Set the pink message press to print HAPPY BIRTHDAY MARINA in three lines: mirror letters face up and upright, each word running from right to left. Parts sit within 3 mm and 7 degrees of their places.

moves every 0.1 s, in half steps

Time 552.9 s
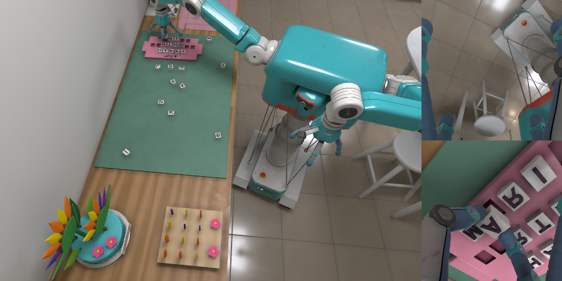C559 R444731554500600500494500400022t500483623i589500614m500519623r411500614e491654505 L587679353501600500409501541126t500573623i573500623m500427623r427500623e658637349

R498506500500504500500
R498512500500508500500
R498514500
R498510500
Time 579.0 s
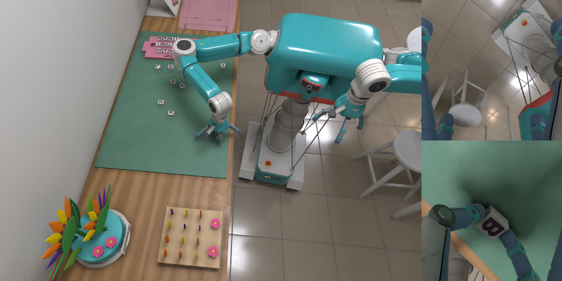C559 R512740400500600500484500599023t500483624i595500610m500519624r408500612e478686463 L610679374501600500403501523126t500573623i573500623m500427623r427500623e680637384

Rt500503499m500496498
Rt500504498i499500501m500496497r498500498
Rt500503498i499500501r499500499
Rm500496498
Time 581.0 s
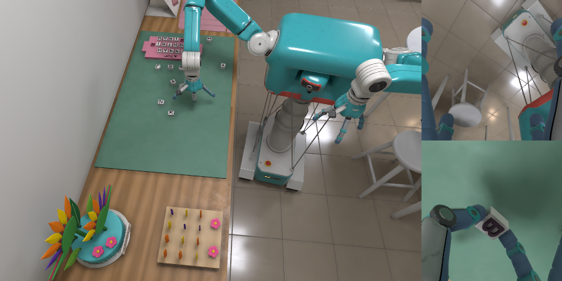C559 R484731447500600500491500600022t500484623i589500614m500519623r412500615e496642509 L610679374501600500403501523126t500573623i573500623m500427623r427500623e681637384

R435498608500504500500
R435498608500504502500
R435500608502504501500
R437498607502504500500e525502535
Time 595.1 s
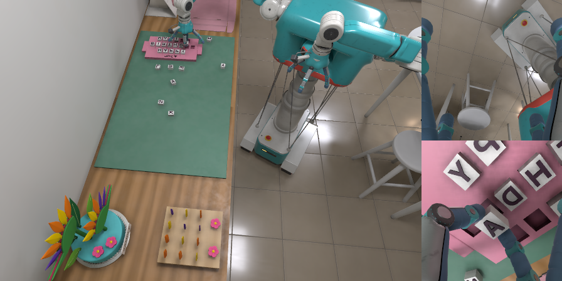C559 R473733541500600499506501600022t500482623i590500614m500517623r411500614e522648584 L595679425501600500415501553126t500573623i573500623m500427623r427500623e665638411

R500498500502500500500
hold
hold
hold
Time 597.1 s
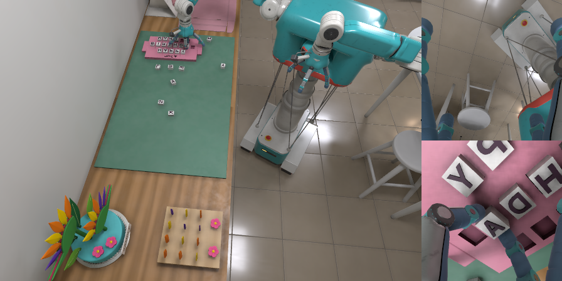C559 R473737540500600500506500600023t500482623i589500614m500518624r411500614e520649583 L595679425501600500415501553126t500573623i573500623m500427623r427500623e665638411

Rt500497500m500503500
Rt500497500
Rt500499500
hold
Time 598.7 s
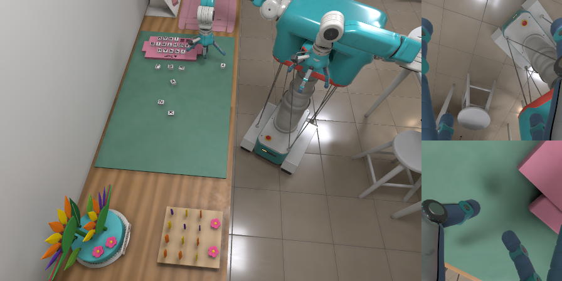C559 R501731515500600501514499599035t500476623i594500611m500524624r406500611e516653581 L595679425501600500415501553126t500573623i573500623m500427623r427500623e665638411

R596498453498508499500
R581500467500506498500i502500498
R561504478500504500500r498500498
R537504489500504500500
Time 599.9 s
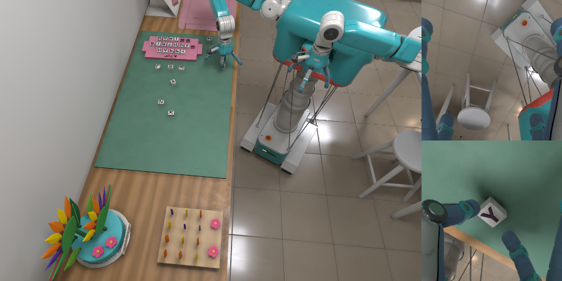C559 R521736506501600500519500598035t500476623i591500613m500524624r410500614e507669575 L595679425501600500415501553126t500573623i573500623m500427623r427500623e665638411

R500524502t500508500i505500495m500494499r494500495
Rt500510500
Rt500505500
Rt500504500m500495500
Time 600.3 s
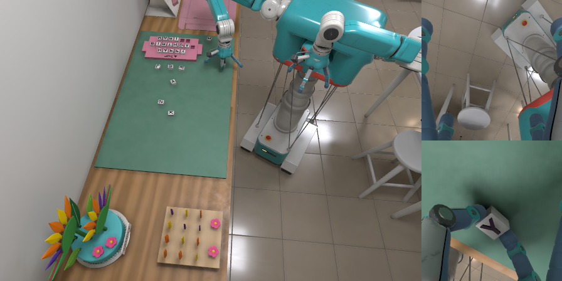C559 R521740506501600500519500598023t500483623i592500612m500520623r405500610e507671575 L595679425501600500415501553126t500573623i573500623m500427623r427500623e665638411

Rt500502499m500497499
Ri502500498r501500501
Rt500504498i501500499m500496498r502500502
Rt500504499r503500502
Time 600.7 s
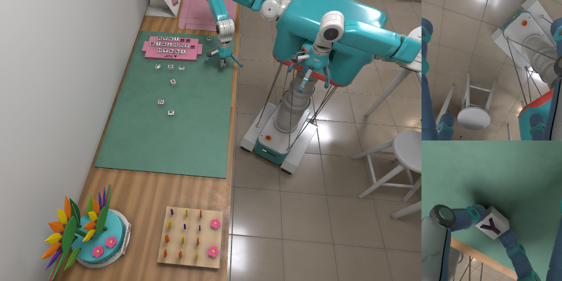C559 R521740506501600500519500598022t500484623i591500613m500519623r405500610e507671575 L595679425501600500415501553126t500573623i573500623m500427623r427500623e665638411

Ri501500499
Rr501500501
Rr503500502
R500488500
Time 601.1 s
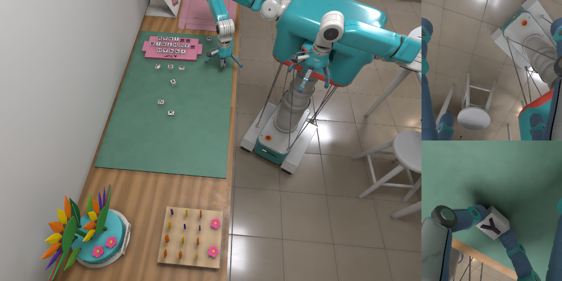C559 R521740506501600500519500598022t500484623i590500614m500519623r407500612e507671575 L595679425501600500415501553126t500573623i573500623m500427623r427500623e665638411

R500470500
R491458504
R476456510500498502500
R452466522500496502500
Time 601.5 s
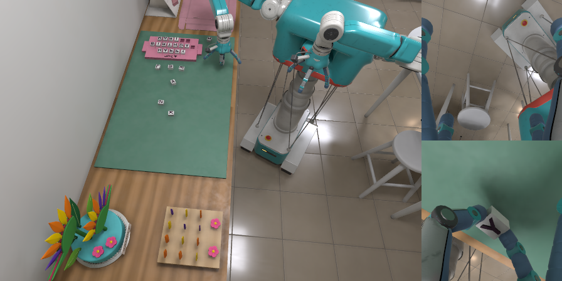C559 R518733507500600500518500598022t500484623i589500614m500519623r411500614e509665577 L595679425501600500415501553126t500573623i573500623m500427623r427500623e665638411

R429484537500494500500
R415496551500492500500
R411498560498492500500e543440519
R413498569498492500500e537456516
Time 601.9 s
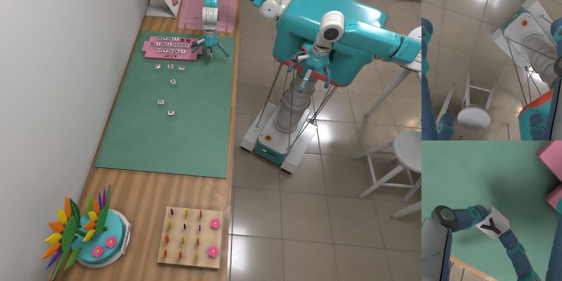C559 R501731517500600500513500599022t500484623i589500614m500519623r410500614e518650581 L595679425501600500415501553126t500573623i573500623m500427623r427500623e665638411

R419498576500492502500
R428500578500492502500
R440502576500492500500
R453504564
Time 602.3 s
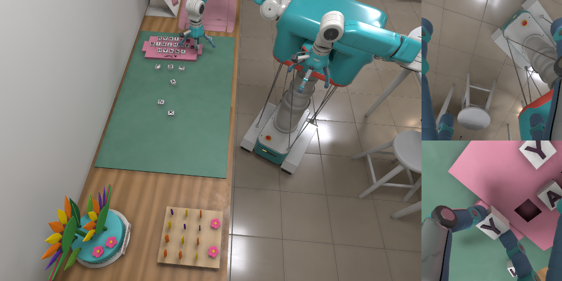C559 R485731533500600500508500600022t500484623i589500614m500519623r410500614e524644584 L595679425501600500415501553126t500573623i573500623m500427623r427500623e665637411

R468506547500496502500
R482506529
hold
hold
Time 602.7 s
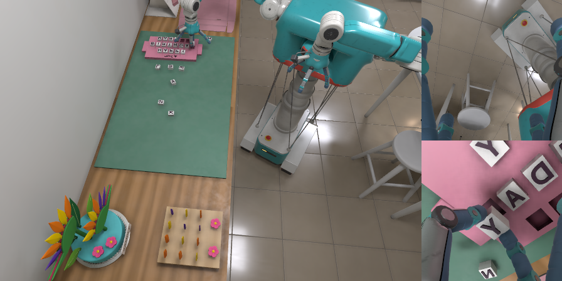C559 R481732540500600500506500600022t500484623i589500614m500519623r411500614e525643584 L595679425501600500415501553126t500573623i573500623m500427623r427500623e665637411

hold
R502506500500498500500
R502514500
R502516501
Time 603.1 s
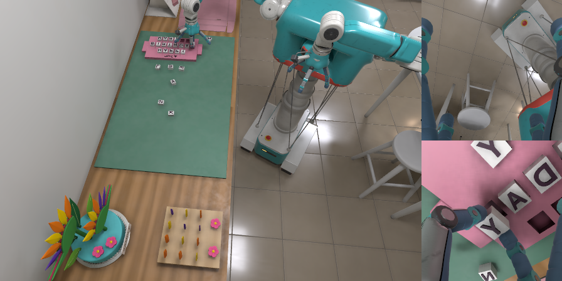C559 R481734539500600500505500600022t500484623i589500614m500519623r410500614e524644584 L595679425501600500415501553126t500573623i573500623m500427623r427500623e665637411

R500512502
R500508502
R500506500
hold
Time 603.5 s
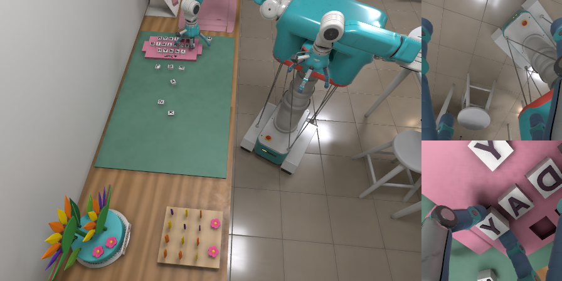C559 R481736539500600500505500600022t500484624i589500614m500519623r410500614e523645584 L595679425501600500415501553126t500573623i573500623m500427623r427500623e665637411

R500502502
hold
hold
Ri501500499m500497499
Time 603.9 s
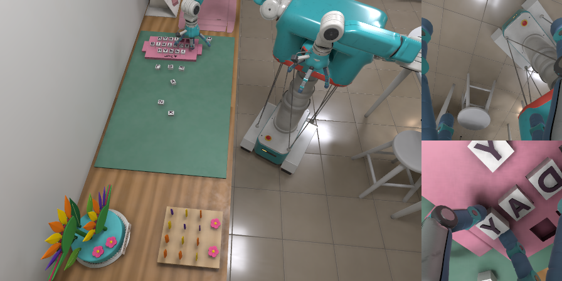C559 R481737539499600500505500600022t500484624i590500614m500519623r410500614e523645584 L595679425501600500415501553126t500573623i573500623m500427623r427500623e665637411

Rt500501500m500499500
Rt500499500i501500500m500501500
Rt500498500m500502500
Rt500496500m500504500
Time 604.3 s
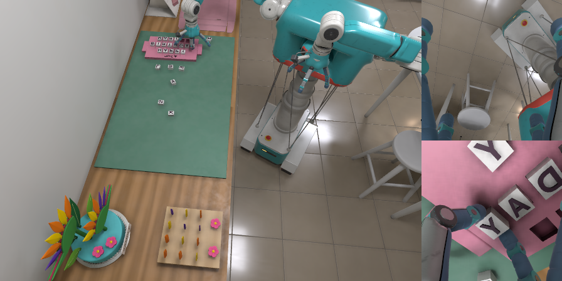C559 R481737540499600500505500600024t500483624i590500614m500520623r410500614e523645584 L595679425501600500415501553126t500573623i573500623m500427623r427500623e665637411

Ri501500499m500504500
Rt500497500i503500498
Rt500497500i499500501m500503500
R500496500t500494500i500500501m500504500r499500499
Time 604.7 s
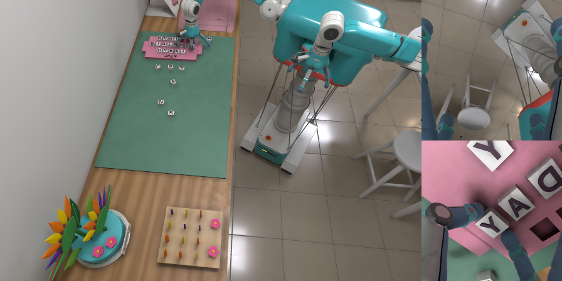C559 R481737540500600500505500600030t500480623i592500612m500523623r410500614e523645584 L595679425501600500415501553126t500573623i573500623m500427623r427500623e665637411

R500482500t500494500i501500499m500505501r496500497
R500466498t500498500i503500498m500501501
R494466485500508500500t500502500i504500497m500497500r496500497
R487476464500520500500r497500497
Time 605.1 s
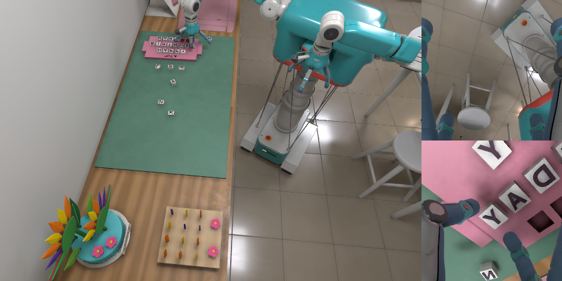C559 R480732538499600500507500600036t500476623i593500612m500525623r407500611e524644584 L595679425501600500415501553126t500573623i573500623m500427623r427500623e665637411

R477488438500534498500i503500497r497500498
R470494415500544498500
R467498401500550500500i503500497m500499500
R463498396502554500500i502500498
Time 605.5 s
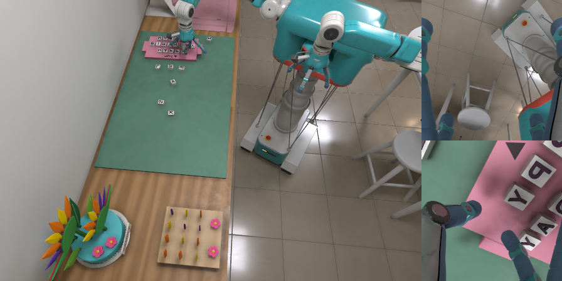C559 R474731521500600500537500593032t500478623i593500611m500523623r404500608e513659580 L595679425501600500415501553126t500573623i573500623m500427623r427500623e665637411

R461496394500556500500
R462496392500554500500
R464496391500554500500i502500498
R467498393502554501500
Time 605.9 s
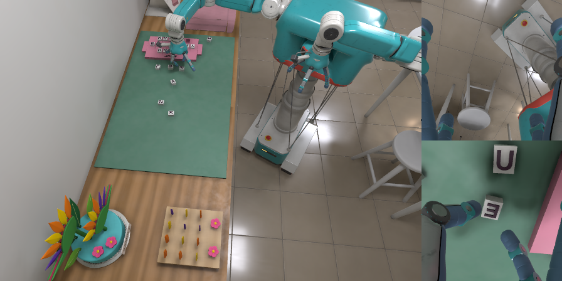C559 R465730498500600499571500570032t500478623i592500612m500522623r404500609e500683561 L595679425501600500415501553126t500573623i573500623m500427623r427500623e665637411

R469498402502550501500i502500498
R474496414500544502500i502500498
R479500435498534500500i502500498
R486504458500522500500
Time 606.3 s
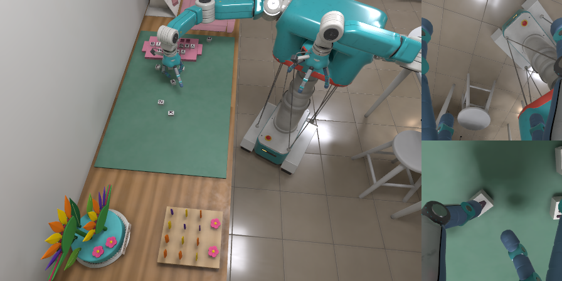C559 R459731480501600500590500543032t500478623i591500613m500522623r404500609e498688539 L595679425501600500415501553126t500573623i573500623m500427623r427500623e665637411

R494502481500510502500
R499500494i504500497
hold
hold
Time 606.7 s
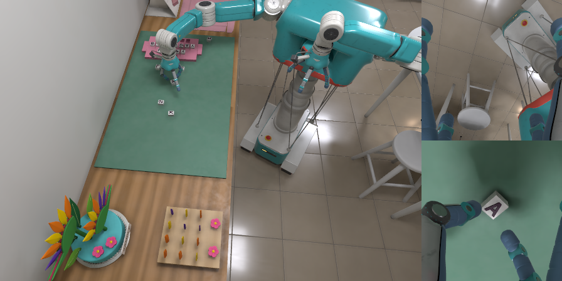C559 R458732477500600500592500539032t500478623i592500612m500522623r404500609e499689535 L595679425501600500415501553126t500573623i573500623m500427623r427500623e665637411

Ri503500497
Ri503500497
R501496504i503500497
hold
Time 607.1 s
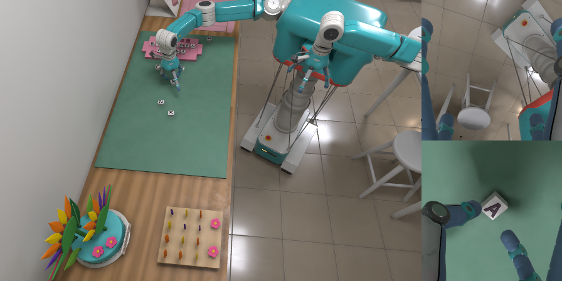C559 R458732477500600500592500539032t500478623i593500611m500522623r404500609e499689535 L595679425501600500415501553126t500573623i573500623m500427623r427500623e665637411

R500496502
R500496502
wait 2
R503514503498502499500
R503530505
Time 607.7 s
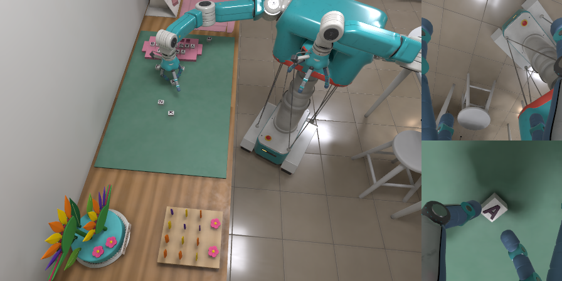C559 R458734478500600500592500538032t500478623i593500611m500522623r404500609e499689536 L595679425501600500415501553126t500573623i573500623m500427623r427500623e665637411

R501536506500502500500
R500530502t500505500i503500497m500496500
R502516500t500506500m500495500
R500504502t500506500m500495500
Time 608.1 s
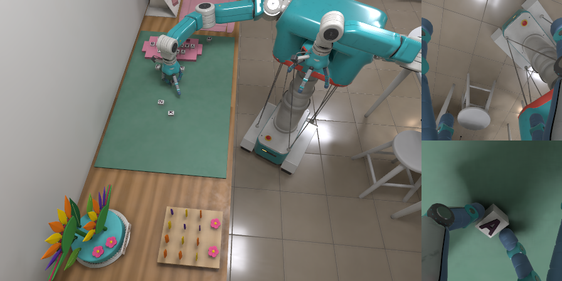C559 R458740478500600500593500538024t500482623i593500611m500519623r404500609e499692537 L595679425501600500415501553126t500573623i573500623m500427623r427500623e665637411

Rt500505500m500495500
Rt500501499m500499499
Rt500503498i502500498m500496498r501500501
Ri501500499r502500502
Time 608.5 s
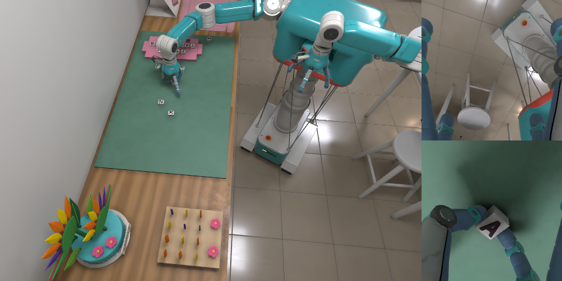C559 R458740478500600500593500538019t500485623i592500612m500517623r404500609e499692537 L595679425501600500415501553126t500573623i573500623m500427623r427500623e665637411

Rt500503499m500496499r503500502
Ri501500499r503500502
Ri501500499
Rr503500503
R502494501
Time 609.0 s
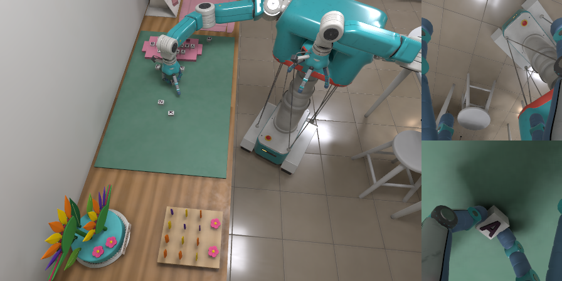C559 R458740478500600500593500538018t500485623i590500614m500517623r408500612e499692537 L595679425501600500415501553126t500573623i573500623m500427623r427500623e665637411

R502478501
R501462504500498500500r500500499
R501454514500486500500
R505458530500468500500
